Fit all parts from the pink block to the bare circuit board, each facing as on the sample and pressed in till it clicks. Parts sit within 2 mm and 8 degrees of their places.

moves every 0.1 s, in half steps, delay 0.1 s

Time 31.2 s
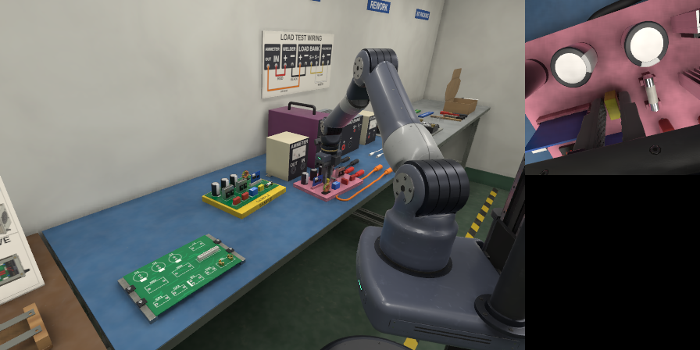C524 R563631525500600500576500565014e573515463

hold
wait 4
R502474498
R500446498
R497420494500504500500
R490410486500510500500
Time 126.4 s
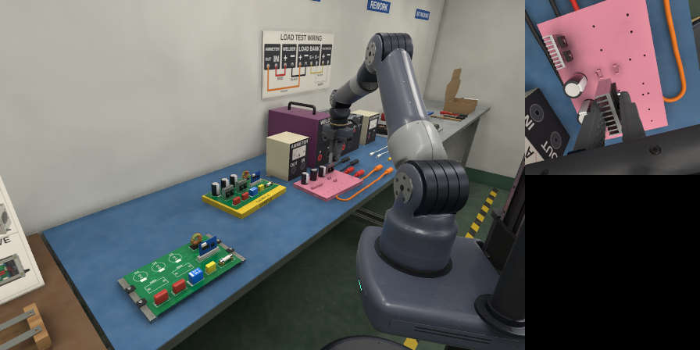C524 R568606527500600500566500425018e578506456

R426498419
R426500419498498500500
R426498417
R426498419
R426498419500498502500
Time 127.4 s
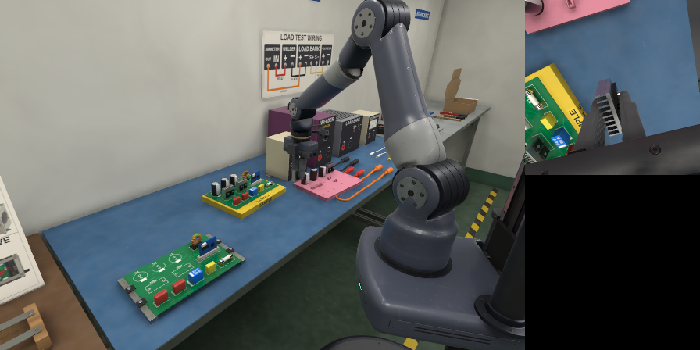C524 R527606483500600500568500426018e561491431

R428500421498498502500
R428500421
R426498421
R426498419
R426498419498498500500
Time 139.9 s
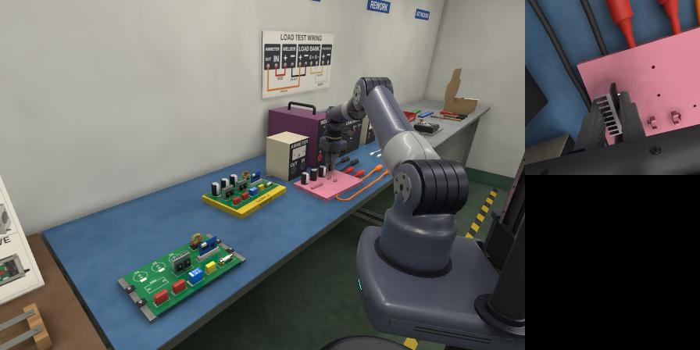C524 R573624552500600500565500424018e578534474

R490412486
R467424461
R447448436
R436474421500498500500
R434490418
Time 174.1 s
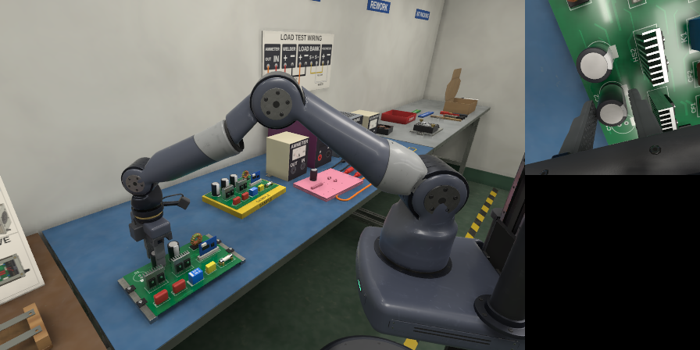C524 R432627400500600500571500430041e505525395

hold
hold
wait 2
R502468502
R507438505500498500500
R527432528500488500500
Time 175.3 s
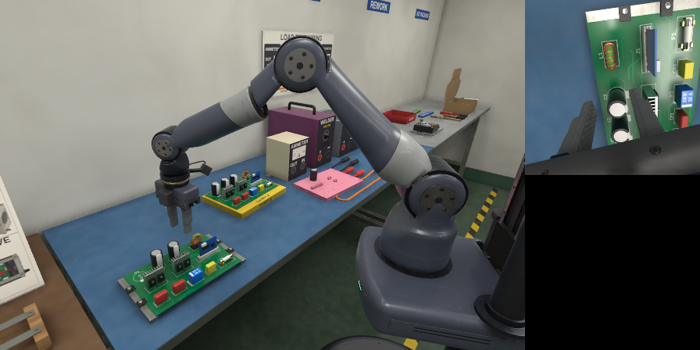C524 R447613417500600500584500446041e516509402

R574498583500474500500
R572498581500476500500
R574498581502476498500
R574500581502474498500
R572500581502474500500
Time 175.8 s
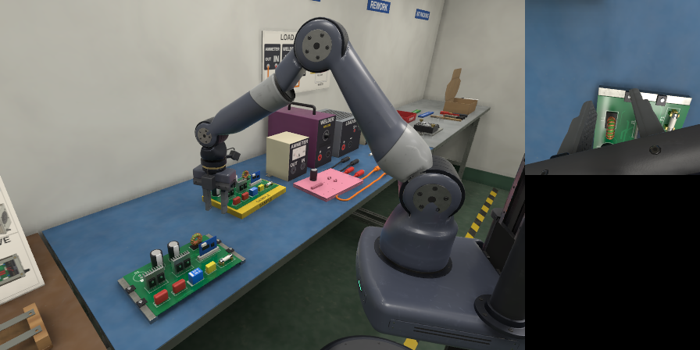C524 R469613441500600500595500470041e529501415

R574498583500476500500
R574498581500476500500
R574500581502474500500
R574498581502474498500
R574498581502474498500
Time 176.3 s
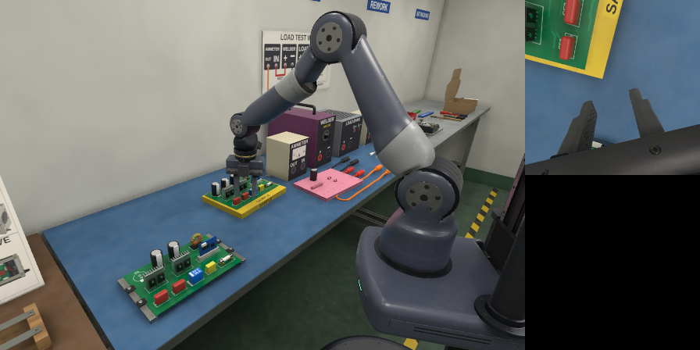C524 R487613461500600500600500491041e537498423

R572500581500474500500
R572500579500476500500
R574500581502476500500
R574498581502474500500
R574498581502474498500
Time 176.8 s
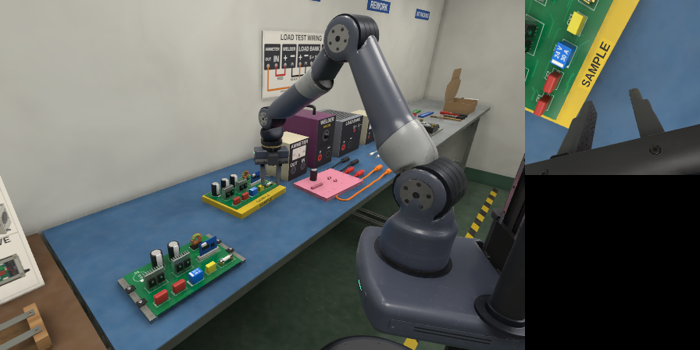C524 R507613484500600500599501515041e547498434

R572500579502474498500
R572500581500474500500
R574498581500476500500
R574498579502476500500
R574500579502474498500
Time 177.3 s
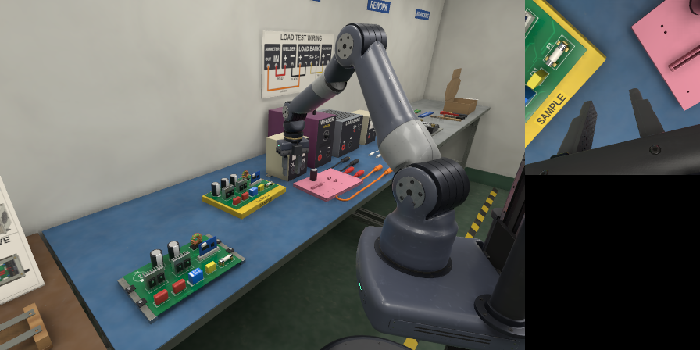C524 R527612506500600499592501538041e556502445

R572500581502474498500
R572500579500474500500
R569506574500476500500
R562512567502478500500
R545520551502482500500
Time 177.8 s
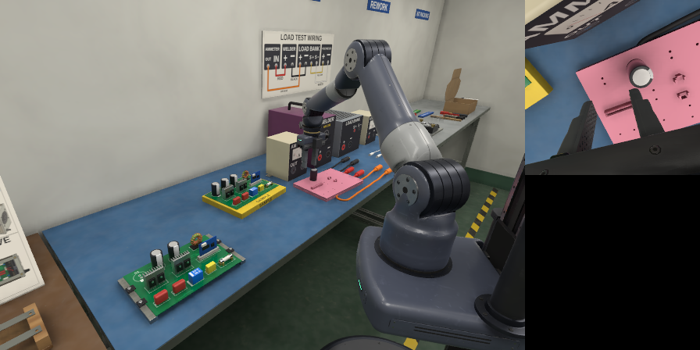C524 R546614528500600499581501559041e565510457

R527524530502488500500
R512516512
hold
hold
hold
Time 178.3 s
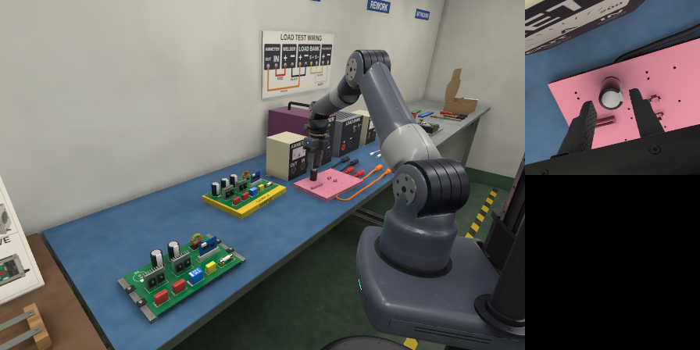C524 R552618534500600500576500565041e568516463

hold
hold
R497498496
R497500494
hold
hold
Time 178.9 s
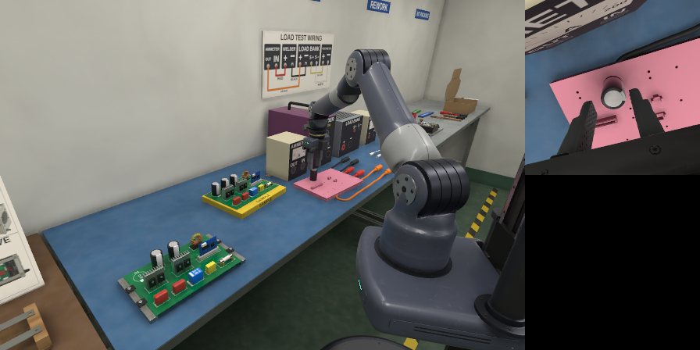C524 R551618533500600500576500565041e568516462

hold
R502516500500498500500
R504534499500496500500
R502538498
R500530498
R500520498
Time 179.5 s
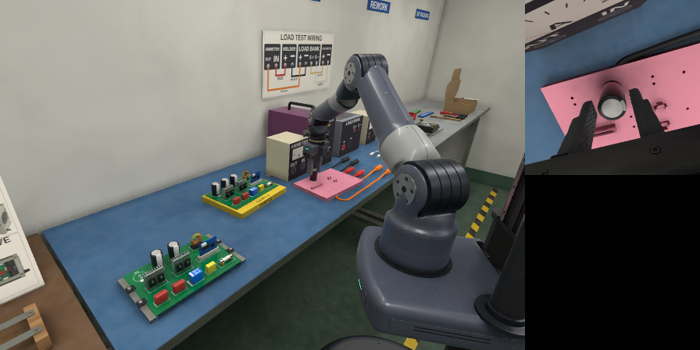C524 R552625533500600500575500566041e567519464

R502514498
hold
hold
hold
R500498498500500500460
hold
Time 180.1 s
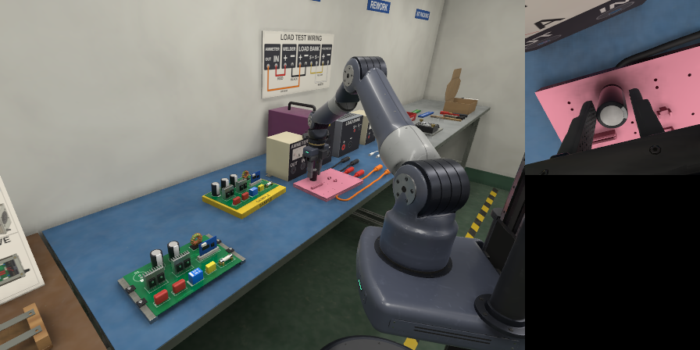C524 R552627533500600500575500566041e567520465

hold
hold
hold
hold
R500476498
R500448498
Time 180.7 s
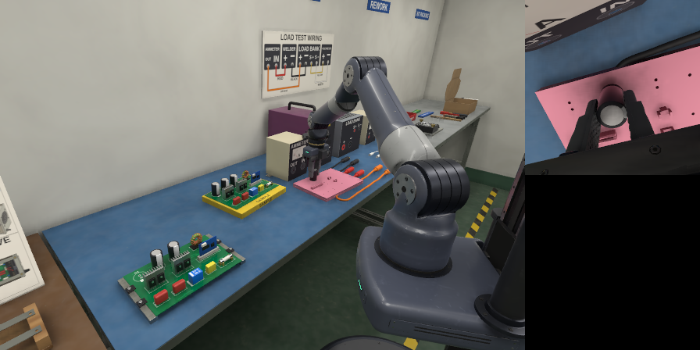C524 R552627533500600500575500566029e567520465

R497422494500504500500
R490412487500508500500
R468424465500514500500
R447450438500520500500
R435474424500522500500
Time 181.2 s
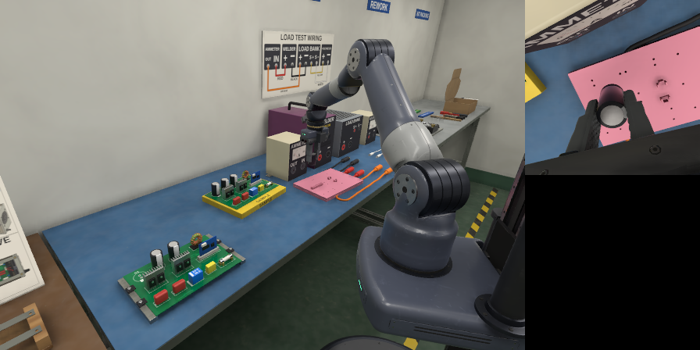C524 R547608528500600500580500560029e567510457

R428488421500524500500
R428496421498524500500
R430498418498522500500
R430498416498522500500
R430498420500522502500
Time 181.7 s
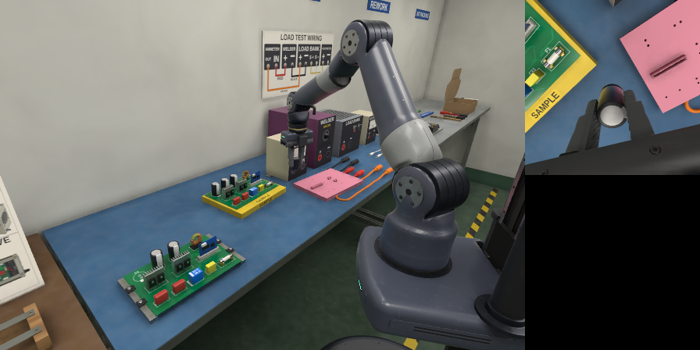C524 R527605506501600500591499541029e559500444

R428500421500524502500
R428500421500524502500
R430498418498522500500
R430498418498522500500
R430500420498524502500
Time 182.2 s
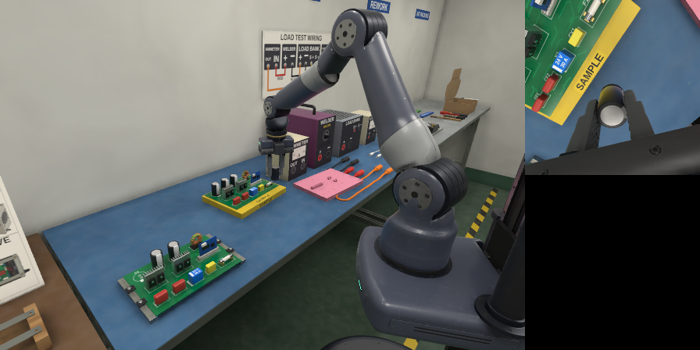C524 R508605484501600500598499520029e551496433

R428498421500524502500
R430498418500524500500
R430498418498522500500
R431498422498522502500
R431500422500524502500
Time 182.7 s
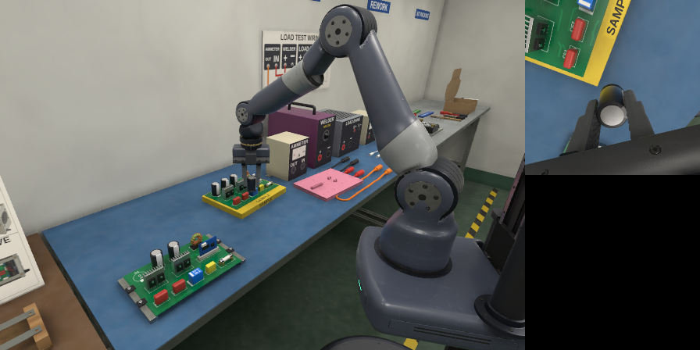C524 R488605462501600500600499498029e542495423

R430500420500524500500
R430498418498522500500
R430498420498522502500
R430498420498524502500
R430498420498524500500
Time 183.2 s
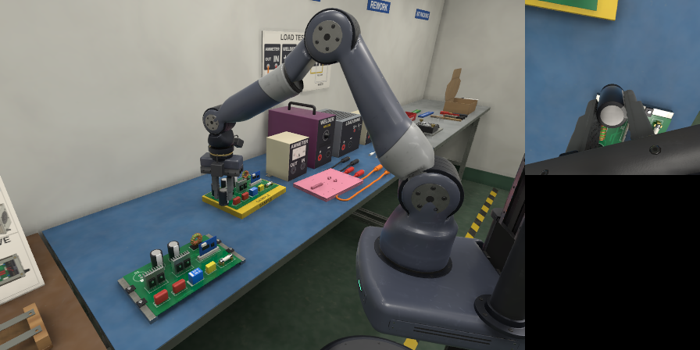C524 R468605440500600500597500476029e532498414

R430500420500524500500
R430498420500522502500
R432498422498522502500
R432498422498524502500
R432500422500524500500
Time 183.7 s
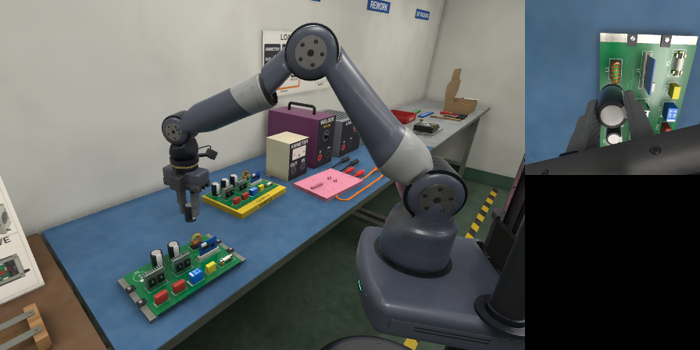C524 R448605419500600500589500455029e521504404

R432498422500522500500
R432500422498522500500
R432510422498524502500
R437524427500522502500
R455548447500518500500
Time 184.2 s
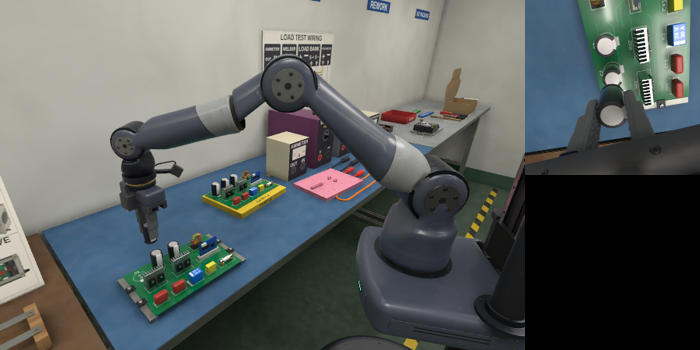C524 R429607397501600500577500436029e509517394

R475568472498514500500
R490566489498508502500
R500548498
R502524502
hold
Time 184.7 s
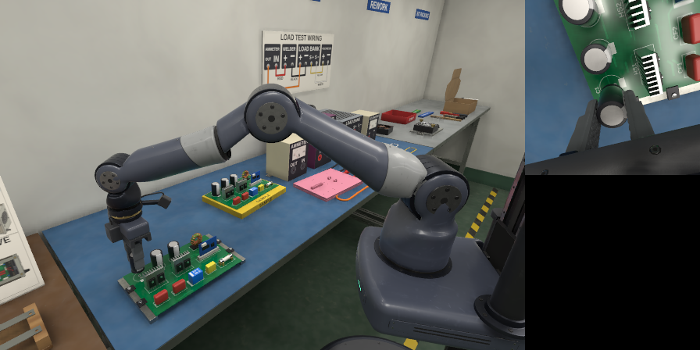C524 R424623391500600500571500430029e502530390

hold
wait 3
R504498501
R505498503
hold
hold
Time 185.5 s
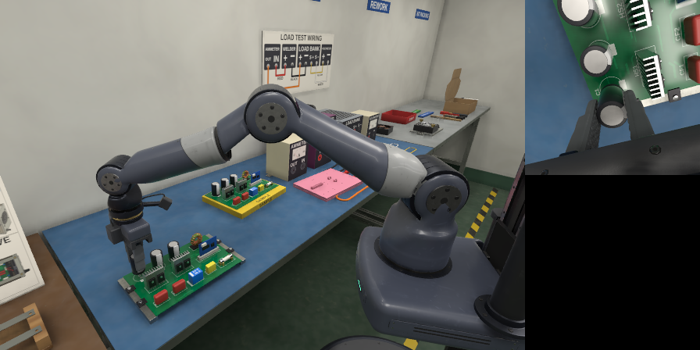C524 R424623391500600500571500430029e502530390

hold
R504508501
R506518499
R504520499
R500512500
R497506507
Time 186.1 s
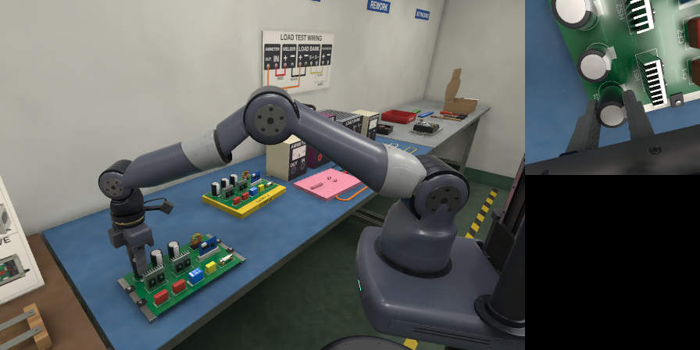C524 R424626391500600500571500430029e501532390

R493504509
R497510507
R502516502
R504526499
R504532499
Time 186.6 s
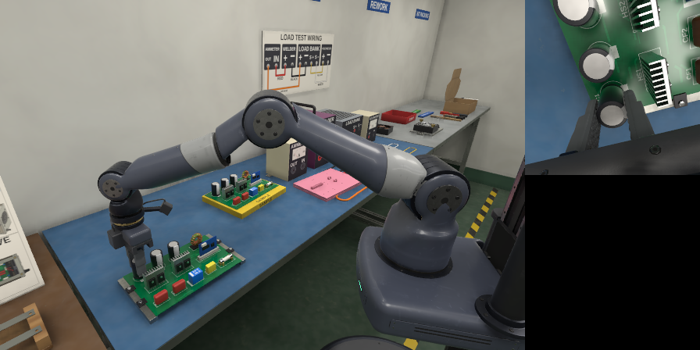C524 R424627392500600499572499430029e500533391

hold
hold
R504510501
R504498501
R504494501
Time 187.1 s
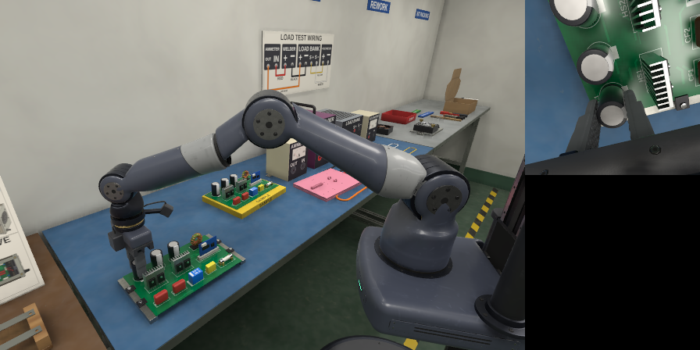C524 R424628391500600500572500430029e500533391

hold
hold
R504494501500500500510
hold
hold
hold
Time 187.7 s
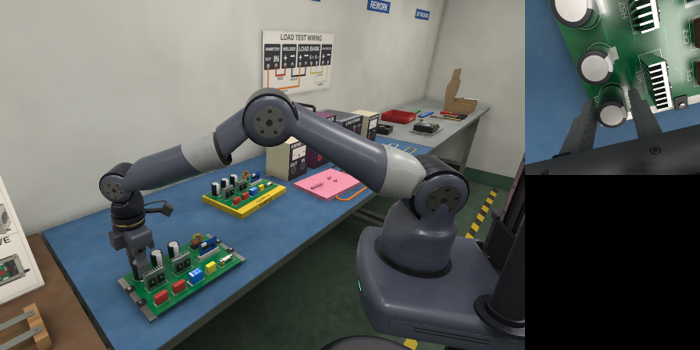C524 R424627391500600500572500430039e501532391

hold
hold
R502472500
R502444500
R510422500
R520414501
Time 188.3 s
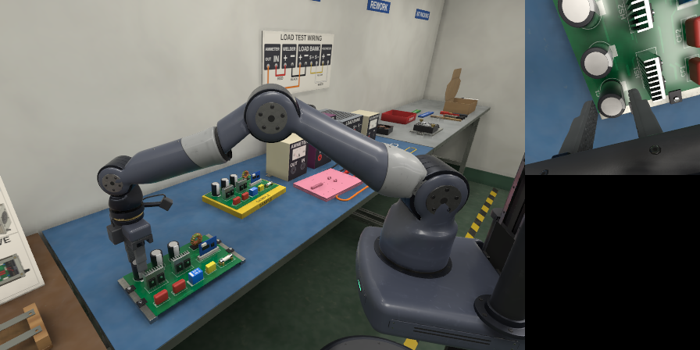C524 R424621391500600500572500430039e502529391

R531410501
R537412502
R539420502
R539430502
R531446501
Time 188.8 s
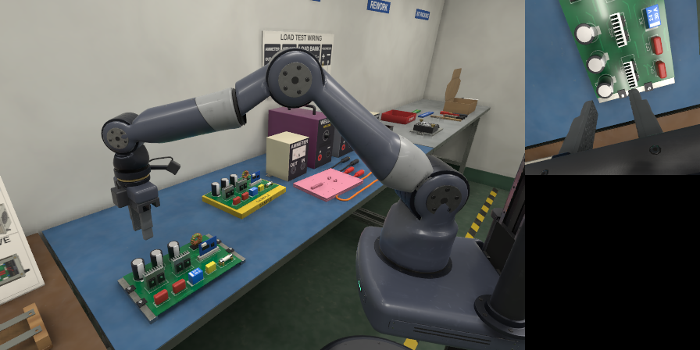C524 R432598391500600500572500430039e512513391

R522460500
R512478500
hold
hold
hold
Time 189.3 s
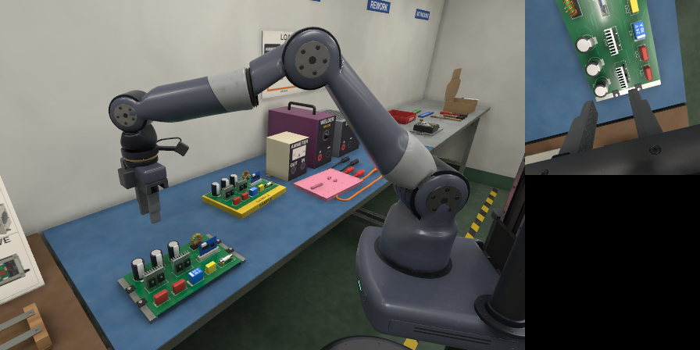C524 R436590391500600500572500430039e518507390

hold
hold
hold
hold
hold
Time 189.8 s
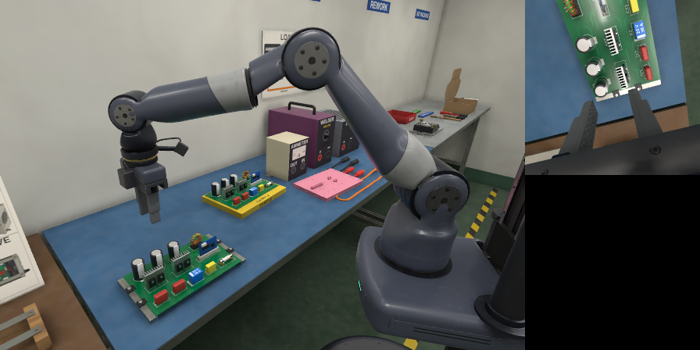C524 R436590391500600500572500430039e517507390

hold
hold
hold
hold
hold
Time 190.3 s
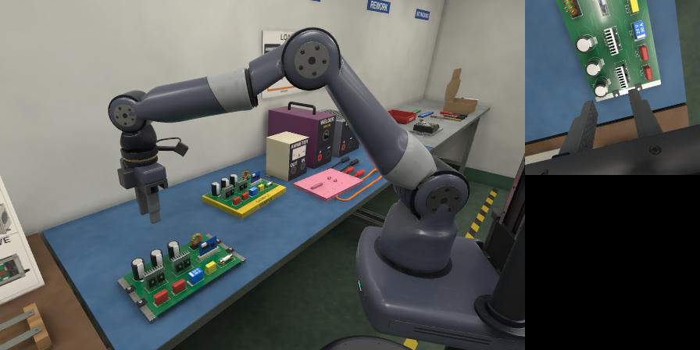C524 R436590391500600500572500430039e517507390

done
